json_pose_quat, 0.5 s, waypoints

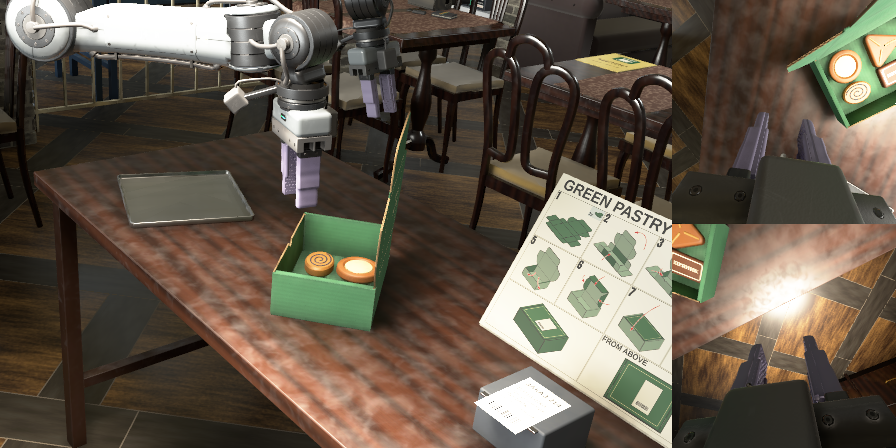R 334 -316 1095, 5 -1 -100, 49 -87 4, 42. L 419 206 1066, 25 -10 -96, -68 -73 -10, 34. Base. Camera 460 -1358 1545, -6 90 -43, 99 11 9
{"right": {"position": [0.334, -0.316, 1.095], "rotation": [0.013, 0.966, 0.256, 0.022], "gripper": 0.042}, "left": {"position": [0.419, 0.206, 1.066], "rotation": [0.002, 0.919, -0.369, 0.136], "gripper": 0.034}, "base": [0.000, 0.000, 0.000]}

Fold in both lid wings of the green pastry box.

{"right": {"position": [0.395, -0.248, 1.091], "rotation": [0.003, 0.861, 0.508, 0.010], "gripper": 0.034}, "left": {"position": [0.446, 0.180, 1.064], "rotation": [0.002, 0.816, -0.575, 0.063]}}
